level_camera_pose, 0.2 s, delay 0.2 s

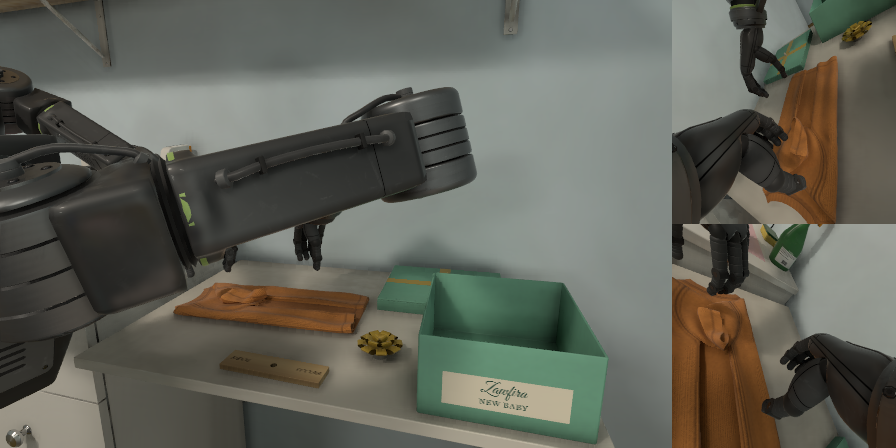R -56 243 759, 0 100 0, -47 0 88, 52, tips 13 8 105, 17 72 105, 3 72 105, -10 73 102, -24 74 91. L -235 242 717, -1 100 0, -90 0 -43, 51, tips 13 -7 105, 17 -71 105, 4 -72 105, -10 -73 102, -23 -74 92. Base. Camera 326, 0 22 97, 100 2 0
R486561440500600500453500588052t500500500i500500500m500500500r500500500l500500500 L441561429499600500410500457051t500500500i500500500m500500500r500500500l500500500 B500500500

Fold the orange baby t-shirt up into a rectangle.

R480561441500600500447500585048t500505500i500497500m500499500r500498500l501499500 L440561429500600500407500463048t500497500i500503500m500501500r500502500l500501500
